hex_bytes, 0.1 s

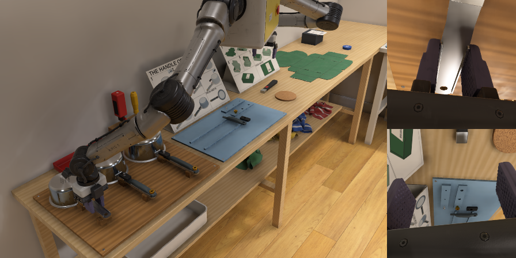R 341 683 1887, -6 99 -12, 91 0 -42, 94. L -358 816 918, 1 100 0, 67 0 75, 27. Base. Camera 865, -2 51 86, 100 4 0

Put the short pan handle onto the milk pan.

8008008008008008000007FF80281C800800800FF1800800800
